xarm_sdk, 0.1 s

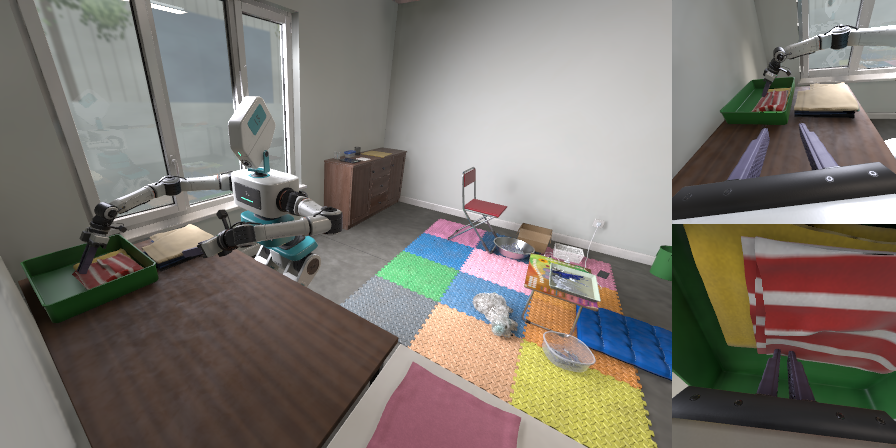R 762 -284 798, 53 1 -85, -3 100 0, 14. L 504 200 975, 24 -87 -42, -96 -27 0, 55. Base. Camera 863 1116 1478, -71 -57 -41, -64 77 3
right.set_servo_cartesian([761.7, -283.7, 797.8, -179.9, 31.9, -178.3])
right.set_gripper_position(91)
left.set_servo_cartesian([504.3, 199.9, 975.1, 179.6, -65.1, -74.3])
left.set_gripper_position(368)
base.move(0.0, 0.0, 0.0)

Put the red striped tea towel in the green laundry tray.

right.set_servo_cartesian([762.8, -286.0, 796.0, -179.9, 31.9, -178.3])
left.set_servo_cartesian([504.3, 199.8, 975.0, 179.6, -65.1, -74.3])
base.move(-0.1, 0.0, 0.0)
